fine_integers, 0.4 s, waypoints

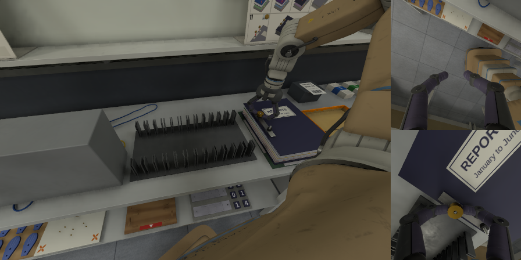R 313 -555 68, 0 0 -100, -98 -19 0, 21, tips 0 -20 129, 0 18 130. L 318 409 223, 0 0 -100, 0 -100 0, 30, tips 0 24 146, 0 -23 147. Base. Head -37 46. Camera 93 -49 479, 56 -41 -72, -60 -80 0
31273,-55451,6785,-24232,19993,10,2090,0,-1998,12915,0,1751,12992,31801,40898,22334,-31399,3,39,2981,0,2355,14588,0,-2286,14667,0,0,0,-6383,8011

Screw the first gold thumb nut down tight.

31338,-55454,6855,-13812,28206,48,403,0,-829,12348,0,100,12119,31793,40945,22322,-31403,2,23,3030,0,2352,14592,0,-2318,14675,-2,1,1,-6359,8001
